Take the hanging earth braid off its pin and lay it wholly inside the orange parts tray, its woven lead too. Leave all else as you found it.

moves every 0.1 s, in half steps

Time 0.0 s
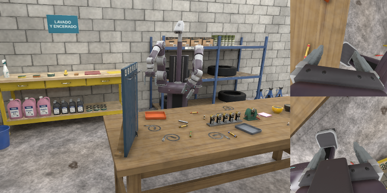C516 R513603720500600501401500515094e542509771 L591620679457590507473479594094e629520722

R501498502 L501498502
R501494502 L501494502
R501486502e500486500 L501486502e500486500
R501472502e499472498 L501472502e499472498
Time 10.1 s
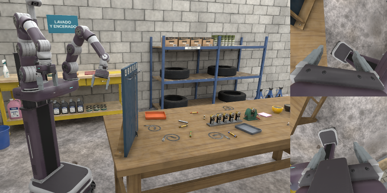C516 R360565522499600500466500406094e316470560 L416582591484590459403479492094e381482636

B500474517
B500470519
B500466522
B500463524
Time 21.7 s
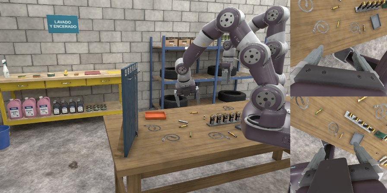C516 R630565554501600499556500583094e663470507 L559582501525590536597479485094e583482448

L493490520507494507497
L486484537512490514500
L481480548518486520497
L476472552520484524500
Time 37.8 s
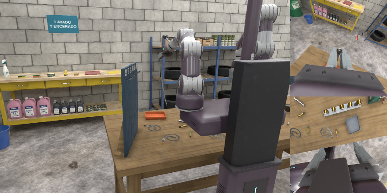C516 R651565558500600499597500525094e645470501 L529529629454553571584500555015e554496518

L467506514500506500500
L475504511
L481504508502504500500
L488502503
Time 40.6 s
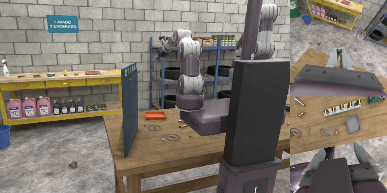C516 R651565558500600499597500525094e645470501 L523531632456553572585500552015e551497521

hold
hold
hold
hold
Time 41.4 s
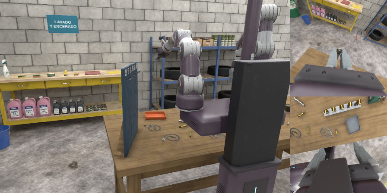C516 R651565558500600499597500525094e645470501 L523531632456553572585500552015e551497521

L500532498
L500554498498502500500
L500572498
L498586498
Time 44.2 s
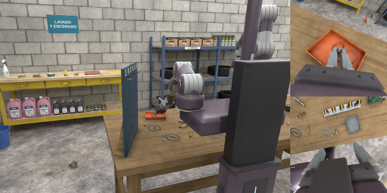C516 R651565558500600499597500525094e645470500 L523644632460564565585501552015e549565538

L498522500
L500512498
hold
hold
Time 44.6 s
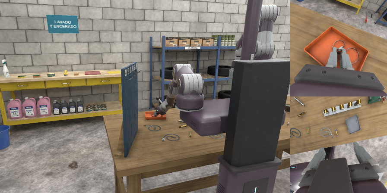C516 R651565558500600499597500525094e645470500 L523647632460564566586500552015e549569538

hold
hold
hold
L500496500
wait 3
L500498498500500500532
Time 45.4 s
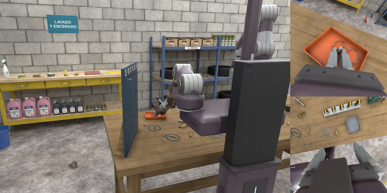C516 R651565558500600499597500525094e645470500 L523647632460564566586500552015e549568539

hold
hold
hold
L500490496
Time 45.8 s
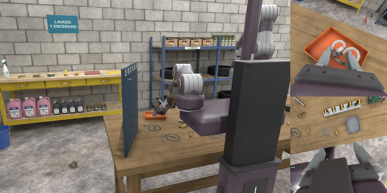C516 R651565558500600499597500525094e645470500 L523647632460564566586500552047e549568539

L503476492
L506458483
L509442475
L512432464502500502515
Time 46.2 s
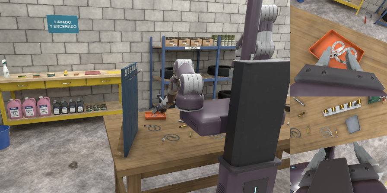C516 R651565558500600499597500525094e645470500 L524640629460564566586500552047e549560536

L517424452
L519420441504500504514
L521418437504500504500
Re500498500 L521422437504498504512e514420448
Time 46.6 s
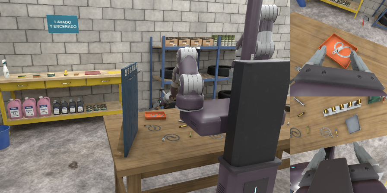C516 R651565558500600499597500525094e645470501 L528623618459561568586500551077e552545525

Re502498502 L521426441504498504500e514416460
Re500498500 L517438452504498504506e511426469
Re498500500 L512454464e508444479
L507472477e505466487
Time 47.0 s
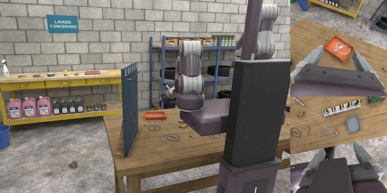C516 R651565558500600499597500525094e645470501 L532610608458558570586500552094e554530517

L503488488500500500500e502484496
L500496496
hold
hold
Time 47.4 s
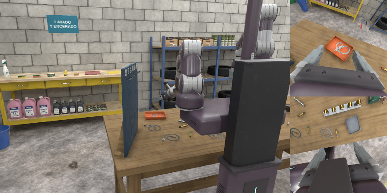C516 R651565558500600499597500525094e645469501 L532609607458557570586500552094e555528516

hold
hold
hold
hold
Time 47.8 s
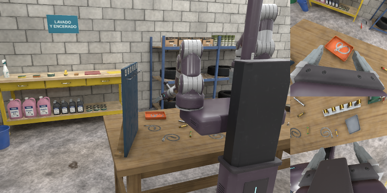C516 R651565558500600499597500525094e645469501 L532609607458558570586500552094e555528516

hold
hold
hold
hold
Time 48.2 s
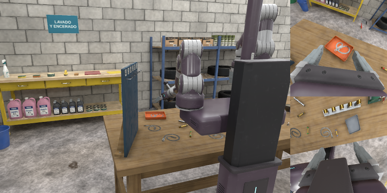C516 R651565558500600499597500525094e645469501 L532609607458558570586500552094e555528516

done
